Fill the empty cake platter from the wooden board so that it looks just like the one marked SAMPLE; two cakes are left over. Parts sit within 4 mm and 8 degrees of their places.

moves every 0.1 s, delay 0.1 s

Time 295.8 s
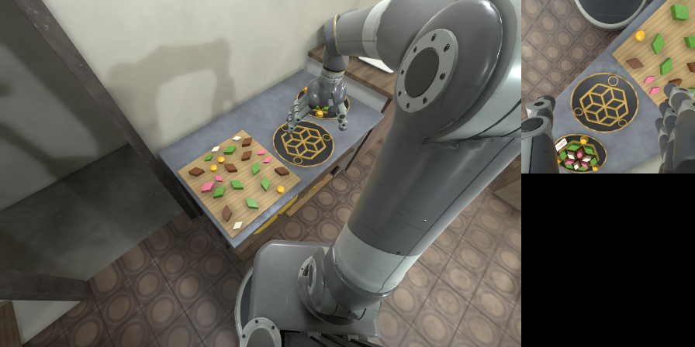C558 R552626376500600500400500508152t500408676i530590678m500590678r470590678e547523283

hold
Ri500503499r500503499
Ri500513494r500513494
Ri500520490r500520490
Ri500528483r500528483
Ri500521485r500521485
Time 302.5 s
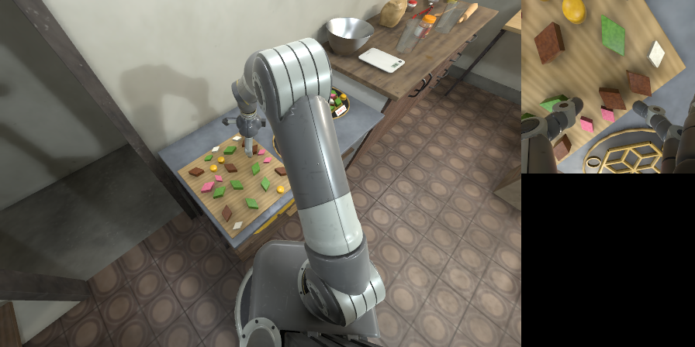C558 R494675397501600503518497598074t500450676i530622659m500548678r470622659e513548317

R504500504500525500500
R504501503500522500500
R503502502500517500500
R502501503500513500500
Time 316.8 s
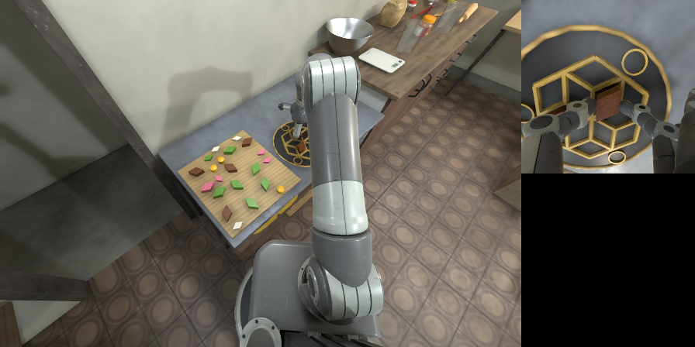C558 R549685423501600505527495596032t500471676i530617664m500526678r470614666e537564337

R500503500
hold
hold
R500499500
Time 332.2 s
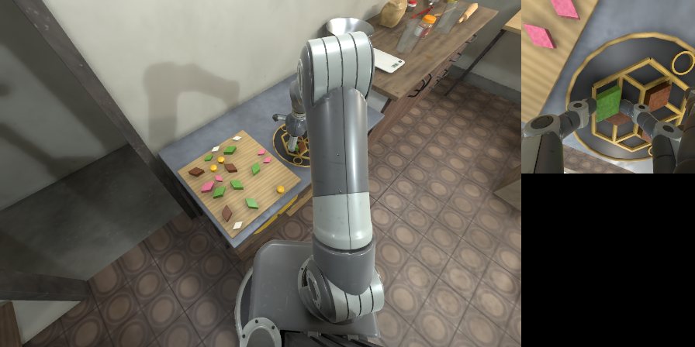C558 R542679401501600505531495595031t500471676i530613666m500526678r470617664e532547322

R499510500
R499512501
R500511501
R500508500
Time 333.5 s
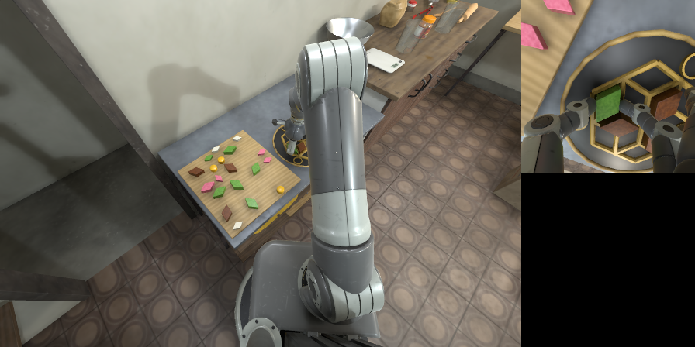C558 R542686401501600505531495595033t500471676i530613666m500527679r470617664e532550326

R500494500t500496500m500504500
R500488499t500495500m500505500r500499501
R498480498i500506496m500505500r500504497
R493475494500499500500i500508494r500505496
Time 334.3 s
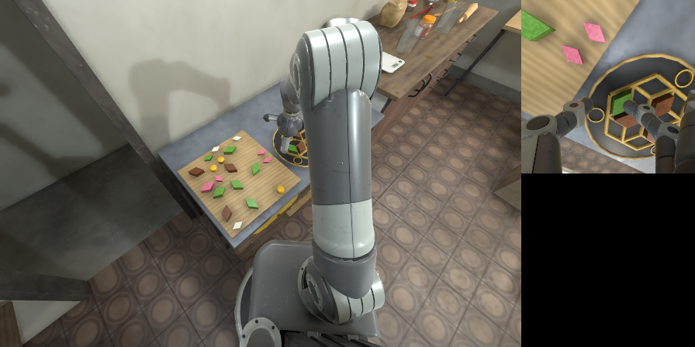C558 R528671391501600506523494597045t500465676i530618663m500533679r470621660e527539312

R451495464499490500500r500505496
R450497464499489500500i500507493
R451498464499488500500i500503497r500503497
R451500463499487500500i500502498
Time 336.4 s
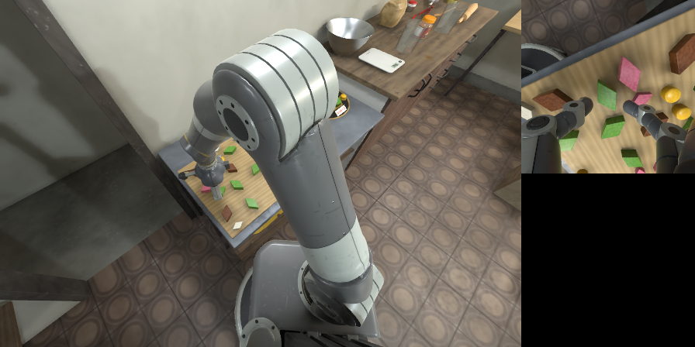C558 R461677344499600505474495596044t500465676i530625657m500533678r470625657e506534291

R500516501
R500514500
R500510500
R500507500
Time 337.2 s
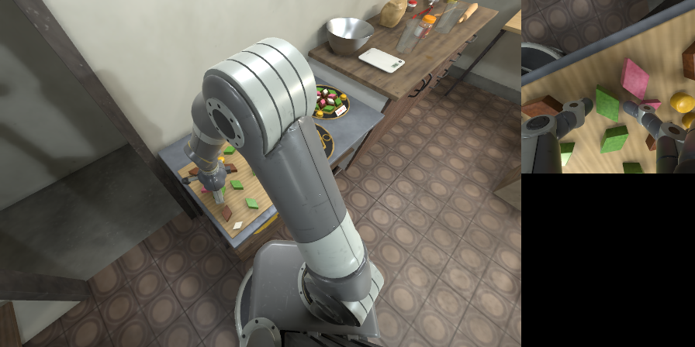C558 R461684344499600505473495596044t500465676i530625657m500533678r470625657e502537295

Rt500506499
Rm500496500
Rt500505500m500496500
Rt500504500m500496500
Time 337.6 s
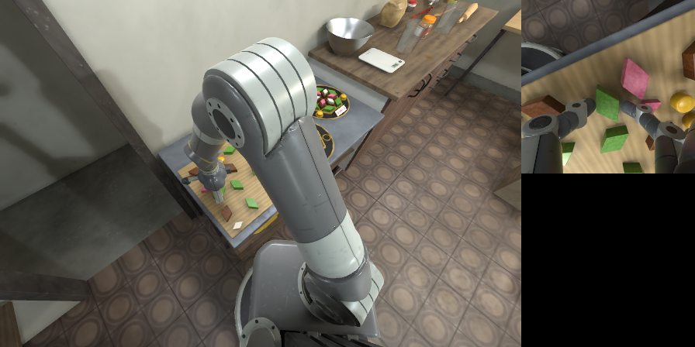C558 R461684344499600505473495596035t500471676i530625657m500528678r470625657e502537295

Rt500504500m500496500
Rt500501500m500499500
Rt500502499i500496504m500497499r500496504
Rt500503499i500494505m500496499r500493506
R500495500i500494505
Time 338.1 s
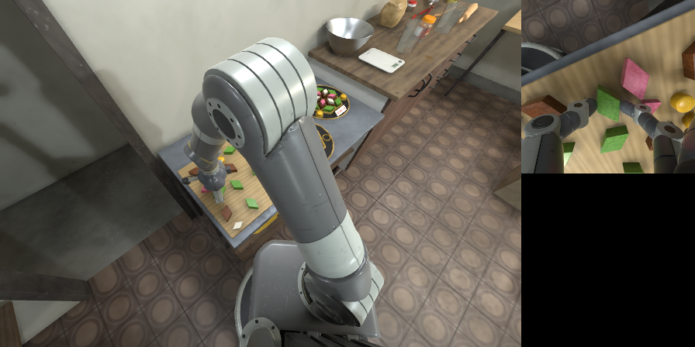C558 R461684344499600505473495596032t500472676i530622660m500527678r470622660e502537295

R501489500
R502481502i500495503r500496503
R506475506500499500500i500495503r500496503
R517476517500498500500
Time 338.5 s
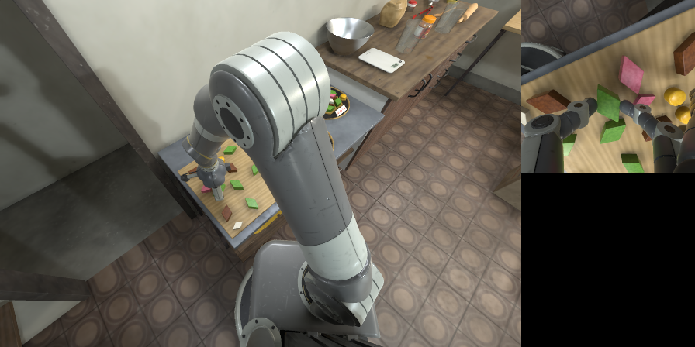C558 R462676345498600505473494596032t500472676i530615664m500527678r470616664e507534292

R528480529500497500500
R536486538499496500500i500499501r500498501
R540490542499495500500
R541493543500494500500
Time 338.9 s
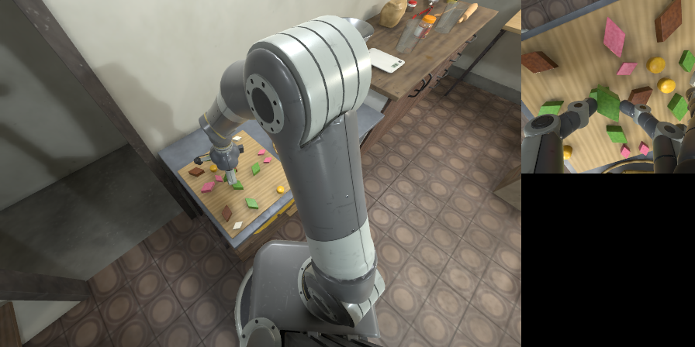C558 R477669360498600505467495594032t500472676i530613666m500527678r470613666e516532296

R542495543500493499500
R542497543500492499500
R542499543501492500500
R542500543501493500500e513510522
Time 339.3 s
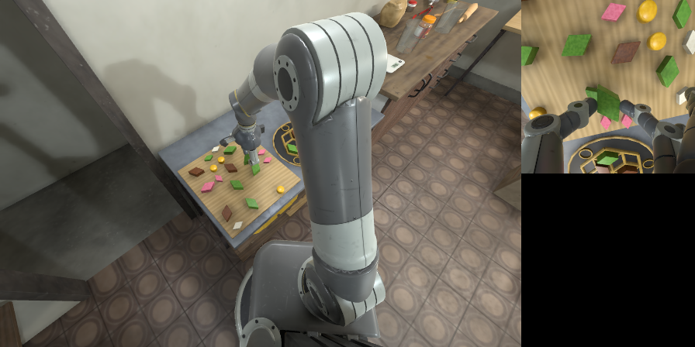C558 R497668379498600504456495589032t500472676i530613666m500527678r470613666e524535305

R541500543500493500500e513513524
R541502543500492500500
R542503543501492500500
R542504543501493500500
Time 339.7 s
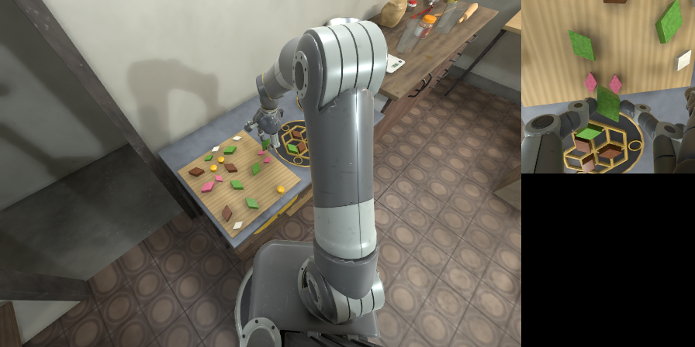C558 R515669398497600504445495583032t500472676i530613666m500527678r470613666e531542317

R541505542501494500500
R538507539501495500500
R533508534501495500500
R526510528501496499500
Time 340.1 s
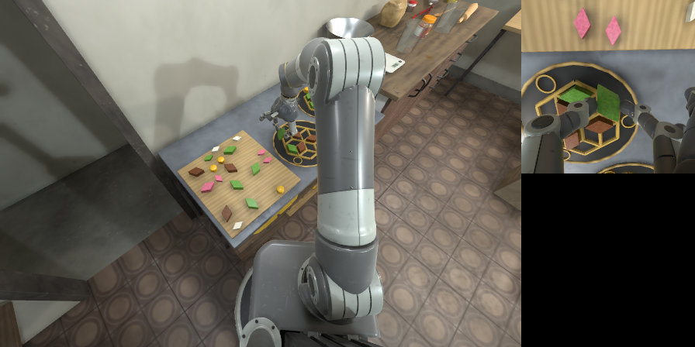C558 R532672415496600504438495578032t500472676i530613666m500527678r470613666e539552328

R519512521501498499500
R511514511
R504513503
R500509500501500500500
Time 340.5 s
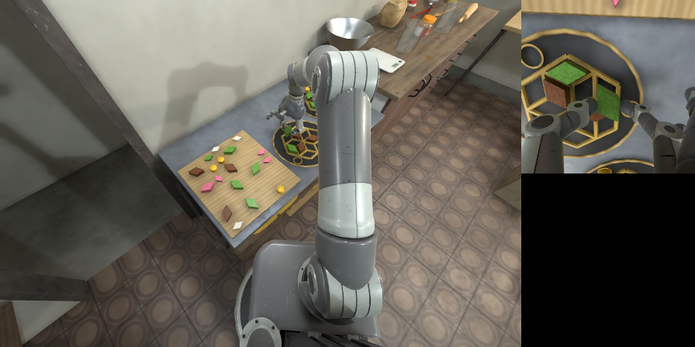C558 R538678421497600504436495577032t500472676i530613666m500527678r470613666e542558333

R499505499
R500502500
hold
hold
R500505499
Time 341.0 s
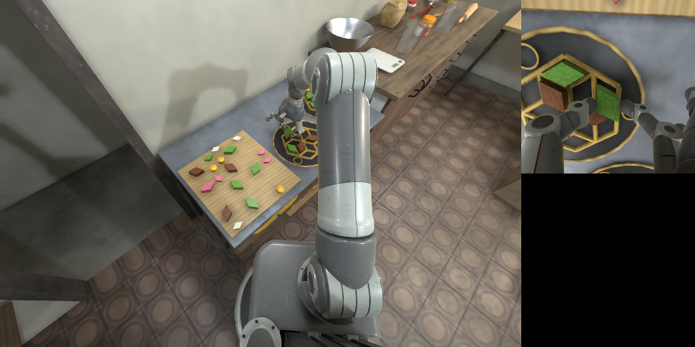C558 R538679421497600504436495577032t500472676i530613666m500527678r470613666e542559334

R500510499
R500512500
R501511500500499500500
R501509500
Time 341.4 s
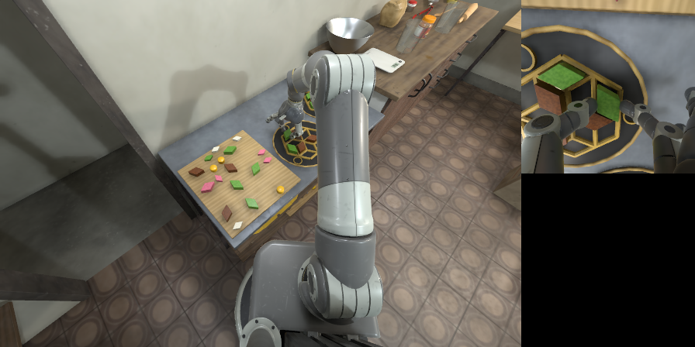C558 R538683421497600504436495577032t500472676i530613666m500527678r470613666e542561335

R500506500
hold
R500501500
hold
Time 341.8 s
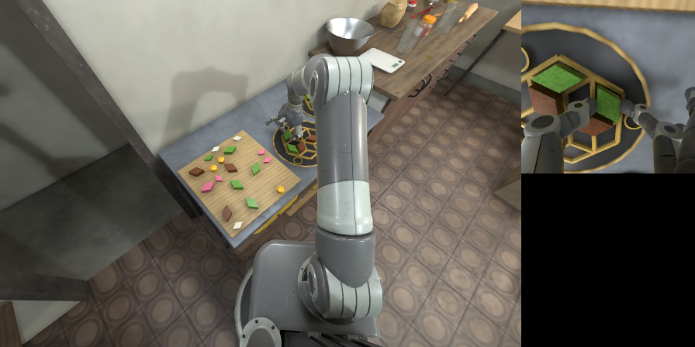C558 R538685421497600504436495576031t500472676i530613666m500527678r470613666e542562336

hold
R500501500t500501500m500498500
Rt500501500m500499500
Rt500498500m500501500
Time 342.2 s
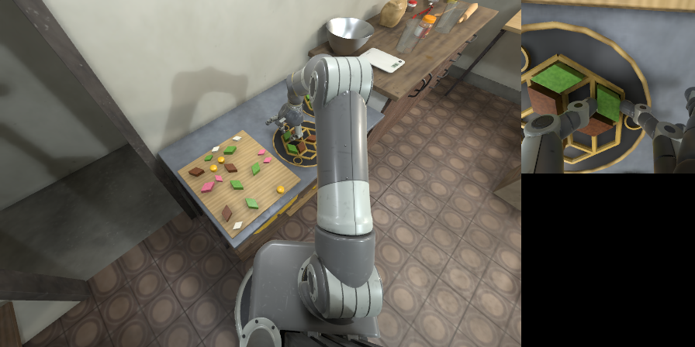C558 R538686421497600504436495576032t500472676i530613666m500527678r470613666e542562336

R500498500t500497500m500503500
R500494500t500496500m500504500
R500488500t500496500m500504500
R497479499t500496500i500506496r500506496
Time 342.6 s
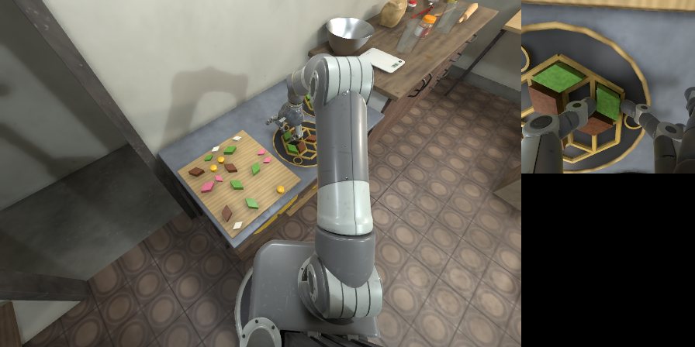C558 R538684421497600504436495576038t500469676i530613666m500530678r470613666e542561335

R492474496500502500500i500509494r500509494
R476474492500506500500i500509493r500509493
R460478486499510500500t500499500r500506495
R448484483499514500500i500503497
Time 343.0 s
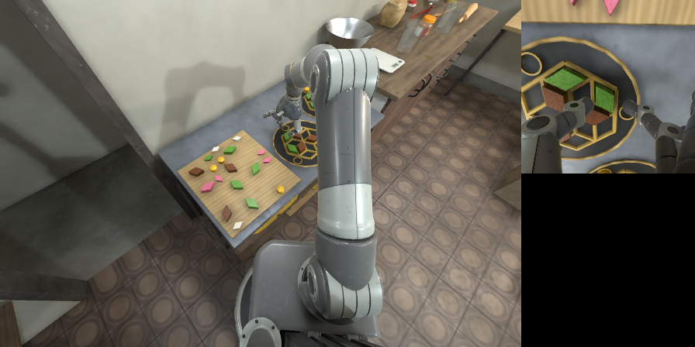C558 R530673419497600505441494580043t500466676i530622660m500532678r470622660e536554329

R442491481500518500500i500502498r500502498
R440497480500520500500
R440500479499520500500
R440503480499520500500
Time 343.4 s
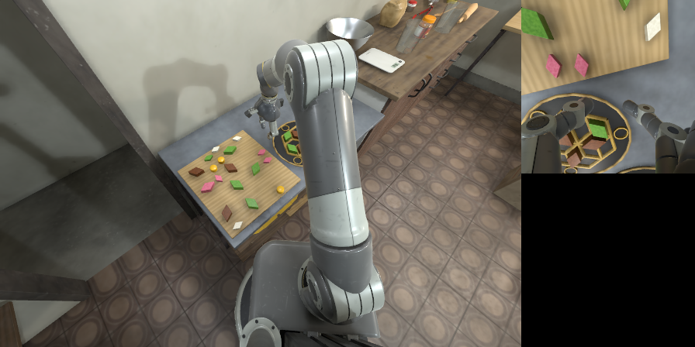C558 R505670411498600505465494594043t500466676i530624657m500532678r470624657e521550323

R441505480500519500500
R447507482500516500500e465506489
R455509485500513500500
R465509488500509500500
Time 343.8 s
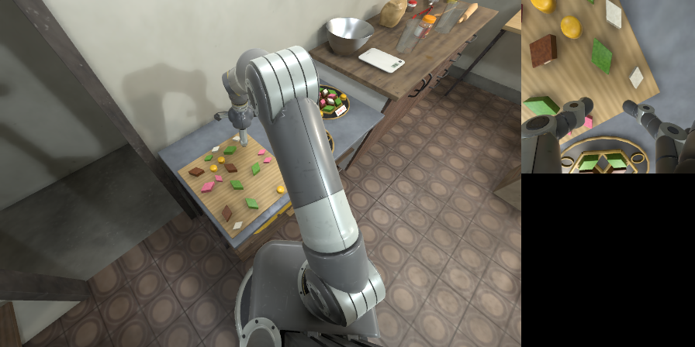C558 R480672403500600505492495600043t500466676i530624657m500532678r470624657e506553319

R474507491500506500500
R483506494500504501500
R490505497
R496502499
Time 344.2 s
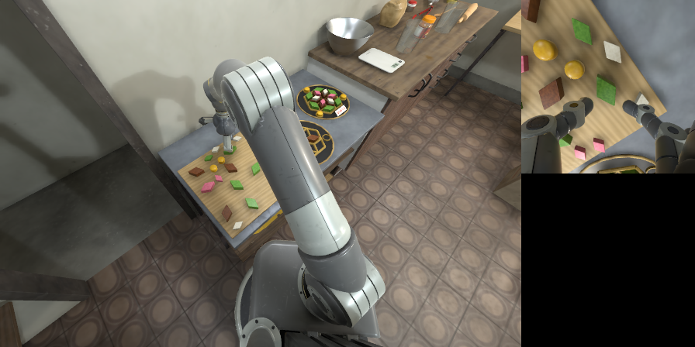C558 R469676399500600505501495600043t500466676i530624657m500532678r470624657e501555318

R499500500500500500500
hold
hold
R501506500
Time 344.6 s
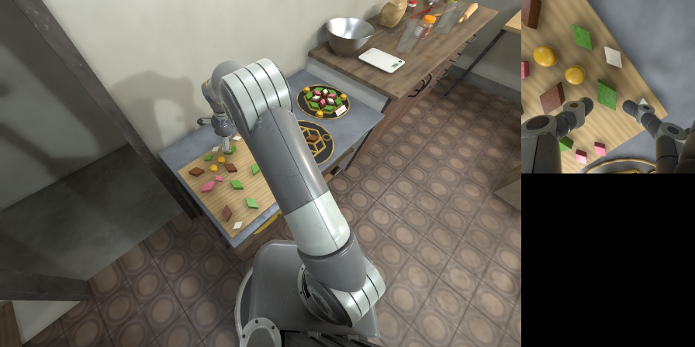C558 R469676399500600505501495600043t500466676i530624657m500532678r470624657e501555318

R500513500500499500500
R500516500
R500515500
R500511499
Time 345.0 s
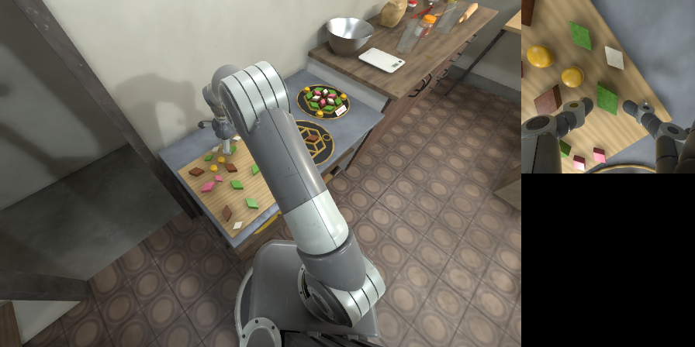C558 R469681399500600505501495600043t500466676i530624657m500532678r470624657e500558320

R500507500
R500503500
hold
hold
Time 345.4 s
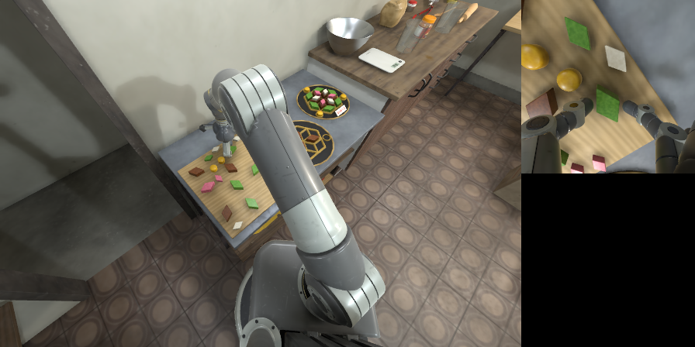C558 R469684399500600505501495600043t500466676i530624657m500532678r470624657e500559321

Rt500504500m500495500
Rt500505500
Rt500505500m500495500
Rt500505500m500495500
Rt500505500m500495500
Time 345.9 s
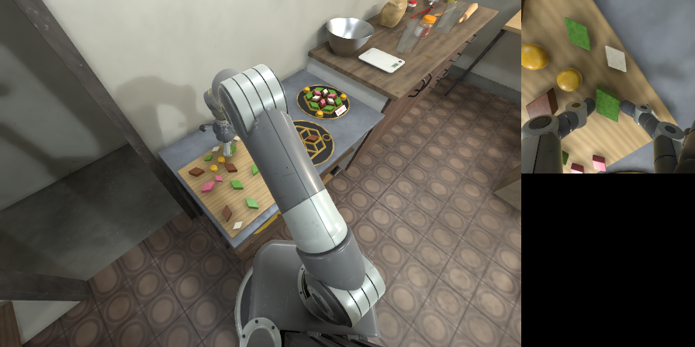C558 R469684399500600505501495600032t500471676i530624657m500527678r470624657e500559321

Rt500501500m500499500
Rt500502499i500498502m500496498r500498502
Ri500494505r500494505
Rt500504499i500493506m500494499r500493506
R500495500i500493506m500495499r500493505
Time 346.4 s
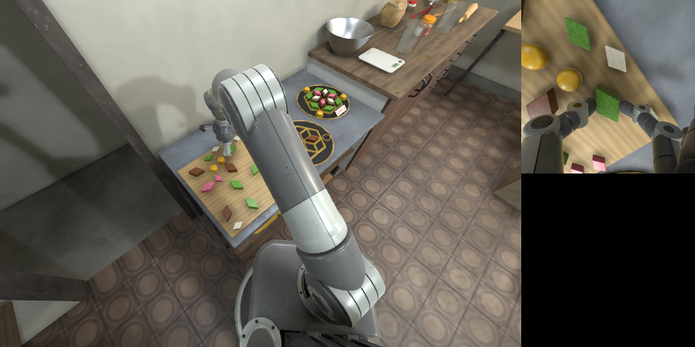C558 R469684399500600505501495600031t500471676i530620661m500526678r470620661e500559321

R501489500i500495504r500494504
R503480500
R508475502
R523476507500504500500i500498501r500499501
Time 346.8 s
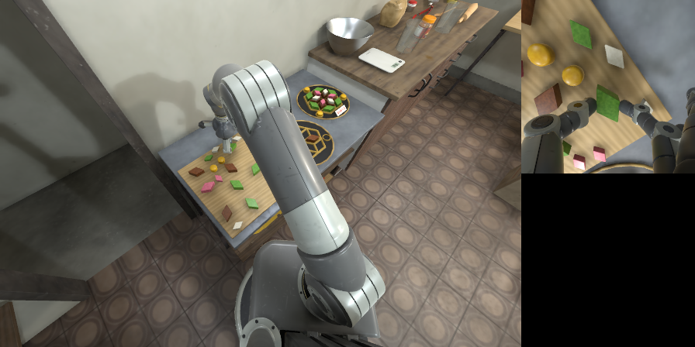C558 R470676400500600505501495600031t500472676i530614665m500526678r470614665e502555318

R539481511500510500500
R549486515500515500500
R554489516500519500500
R557493516500522500500
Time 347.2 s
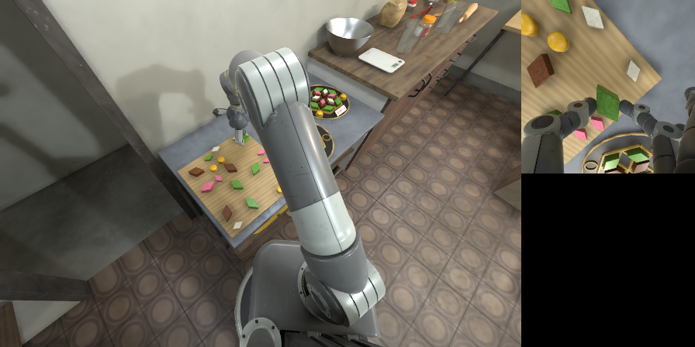C558 R491669405501600506522494597031t500472676i530613666m500526678r470613666e510551318

R557495517499523500500
R557497517499524500500
R557499517500526499500
R556500517501526499500
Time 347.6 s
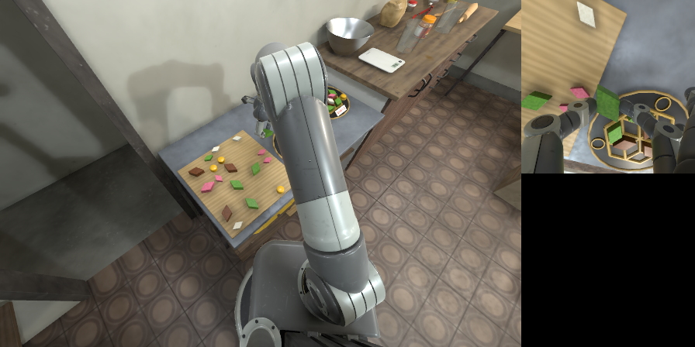C558 R516668412503600504557495582031t500472676i530613666m500526678r470613666e517552323

R556500517500526500500
R557501517500526500500
R557503517501525500500
R556504516501524500500
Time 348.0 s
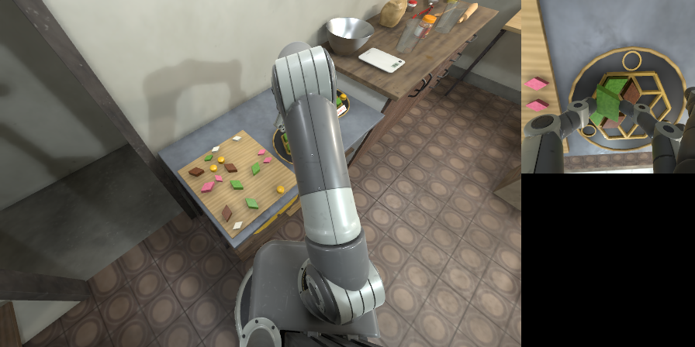C558 R542669419504600503585495553031t500472676i530613666m500526678r470613666e524557330

R556506516500522499500
R552508515500519500500
R545509514501515500500
R536510510501511499500
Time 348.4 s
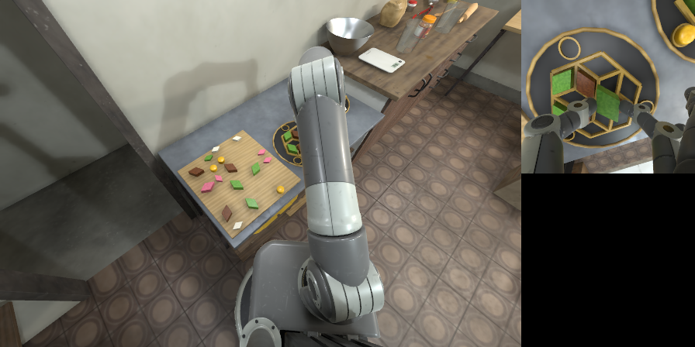C558 R565672426505600501597495525031t500472676i530613666m500526678r470613666e533566338

R526512507501508499500
R514513505501505500500
R505512502
R501509500
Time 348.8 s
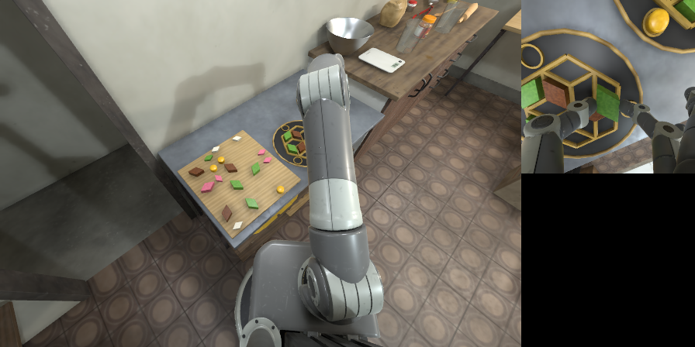C558 R572678428505600501598495517031t500472676i530613666m500526678r470613666e537572341

R500505500
hold
hold
hold
R500505499
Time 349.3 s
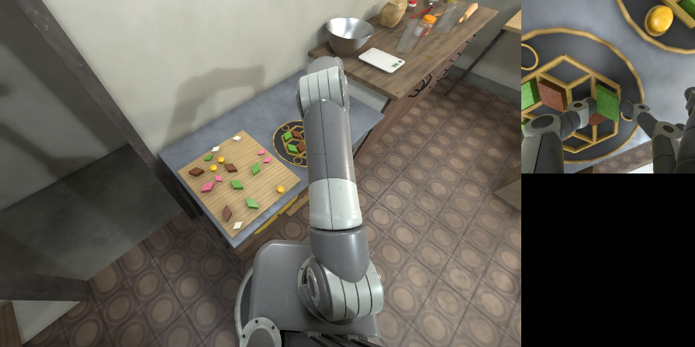C558 R572679428505600501598495517031t500472676i530613666m500526678r470613666e537572341

R500511499500499500500
R499513499
R499511500
R500508500
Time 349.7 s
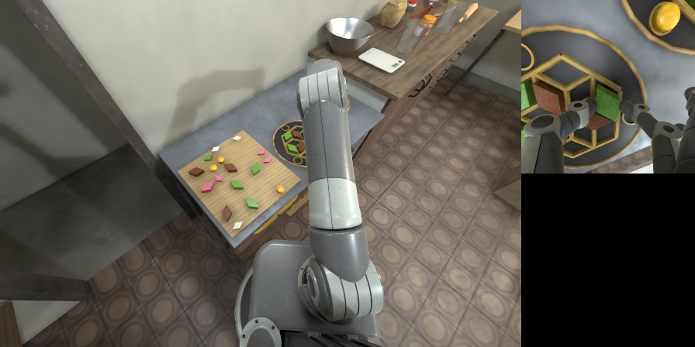C558 R572684428505600501598495518031t500472676i530613666m500526678r470613666e537574342

R501506500
hold
hold
hold
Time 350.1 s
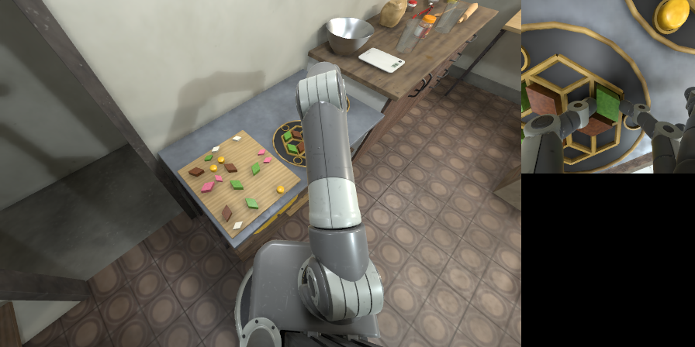C558 R572686428505600501598495518031t500472676i530613666m500526678r470613666e538575343

R500500500t500502500m500498500
R500501500t500499500m500499500
Rt500498500m500502500
R500498500t500497500m500503500
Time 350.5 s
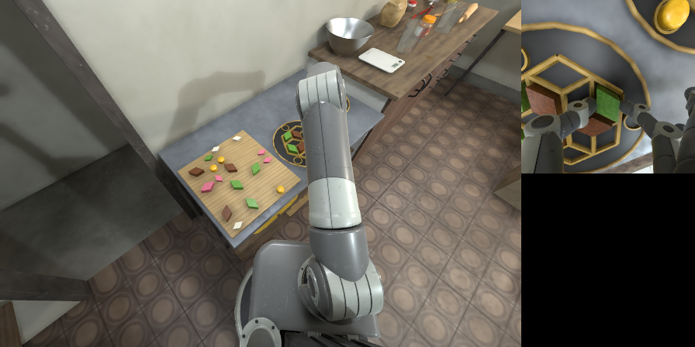C558 R572686428505600501598495518033t500471676i530613666m500527679r470613666e538575343

R500494500t500496500m500504500
R499488499t500495500i500503498m500505500r500503498
R496479497i500507495r500507495
R491473493i500509493r500509493
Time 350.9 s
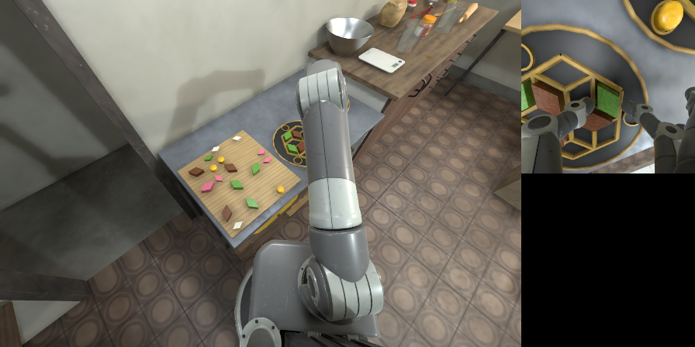C558 R572681427505600502598495518043t500466676i530616664m500532679r470616664e537572341

R478474483499499500500i500508494r500507494e481475483
R464479472499499500500i500505496r500505496
R453485465499499500500i500503498
R450490460499498500500i500501499
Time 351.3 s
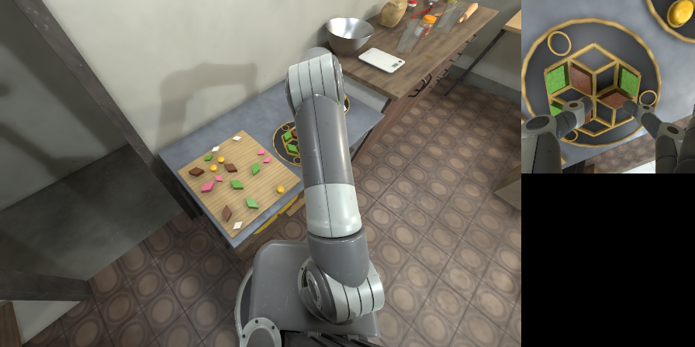C558 R557671417505600502598495519044t500465676i530624658m500533679r470624657e527558331

R448495459499498500500
R447498459499498500500i500501498
R446501459499498500500
R447503459499498500500i500504496r500500499
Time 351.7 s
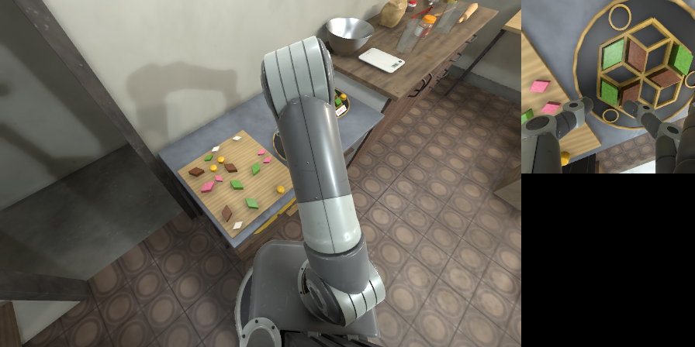C558 R533670399505600502597495522045t500465676i530621660m500533679r470624657e515546316

R448504459499498500500
R449506460i500505496r500501499
R454507464499499500500i500505496
R460508469499498500500i500503497
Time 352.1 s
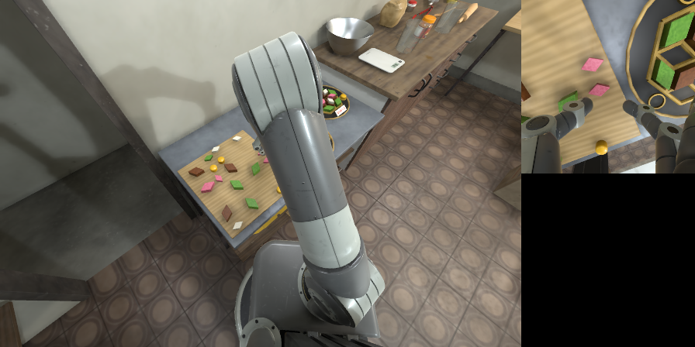C558 R511672382505600502597495524045t500465676i530624657m500533679r470625656e506541304

R469507476
R477507482
R485506488i500503497
R491504493
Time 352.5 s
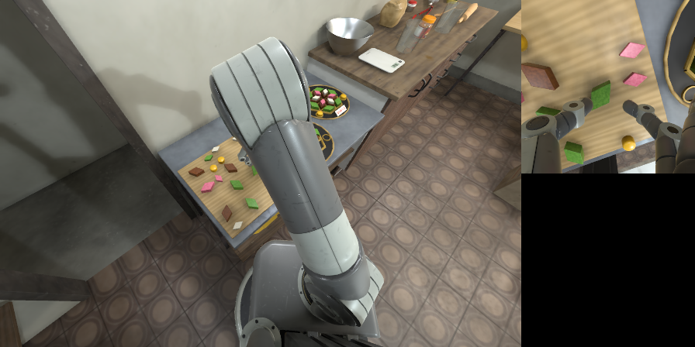C558 R500675373505600501597495526045t500465676i530622659m500533679r470625657e502540299

R496502497
hold
hold
hold
R500506500
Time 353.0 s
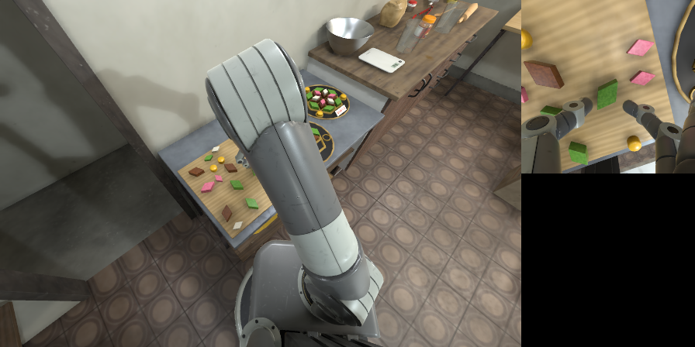C558 R499676372505600501597495526045t500465676i530622659m500533679r470625657e502540299

R500513500
R500516500
R501514501
R501511500
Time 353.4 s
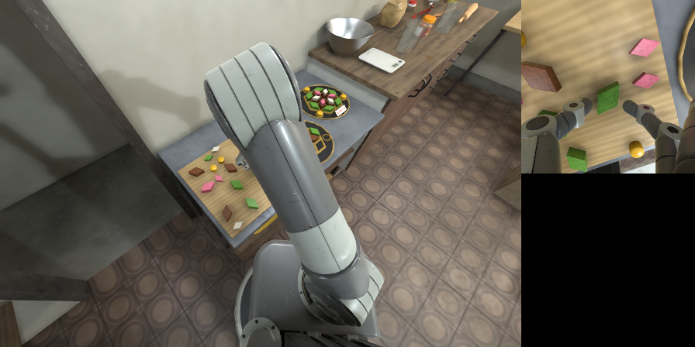C558 R499681372505600501597495526045t500465676i530622659m500533679r470625657e500543302

R500507500
hold
R500501500
hold
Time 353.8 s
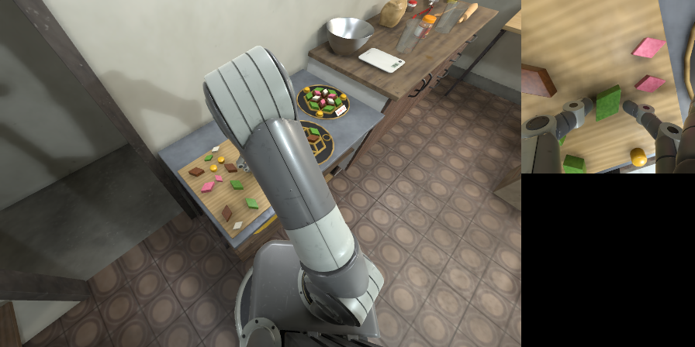C558 R499684373505600501597495526045t500465676i530622659m500533679r470625657e500544303

hold
Rt500505500i500502498m500495500
Rt500506500m500494500
Rm500494500
Rt500506500i500503497m500494500
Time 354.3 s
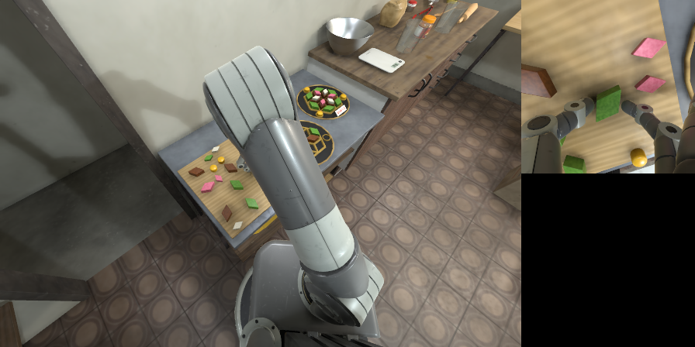C558 R499684373505600501597495526036t500469676i530621660m500528679r470625657e500544303

Rt500506500m500494500
Rt500502499m500497499
R501499500t500502499i500501499m500495498r500496503
R501495500i500499500r500494505
R501488500i500499501r500493506
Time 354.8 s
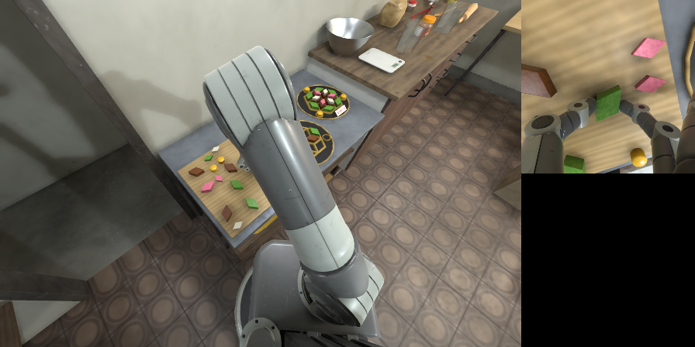C558 R499684373505600501597495526031t500471676i530620661m500526679r470622659e500543303

R502480501t500503499r500494505
R507474503i500501499m500496499r500494504
R522475510
R538479518500501500500
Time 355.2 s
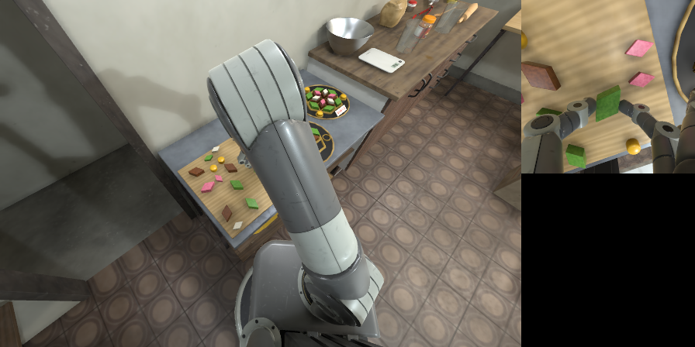C558 R502674374505600502596495526031t500471676i530618663m500525678r470614665e505539300

R549485524i500498501r500499501
R554490526
R556495527i500496502
R557497527500501500500
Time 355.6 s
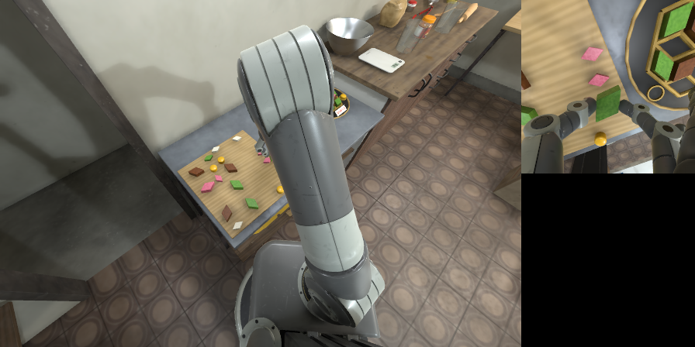C558 R524668384505600501597495525031t500471676i530616664m500525678r470613666e514539307

R557499527
R556501527500501499500
R556503527
R555505526501501500500
